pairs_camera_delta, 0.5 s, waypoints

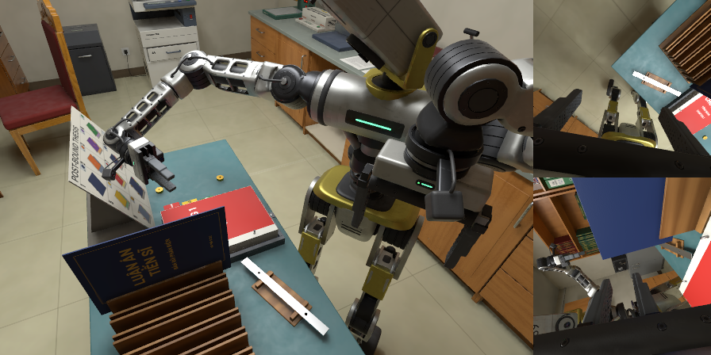R -236 9 765, 76 52 -39, -12 69 71, 30. L 178 76 414, -1 77 64, -84 -35 41, 110. Base. Camera 755, 1 -77 -64

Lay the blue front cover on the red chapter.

R: position x=-1 y=+25 z=-189 rotation rx=+25.7 ry=-13.3 rz=+8.8 | L: position x=+0 y=+0 z=+0 | base forward=+0 left=+0 turn_left=+0.0
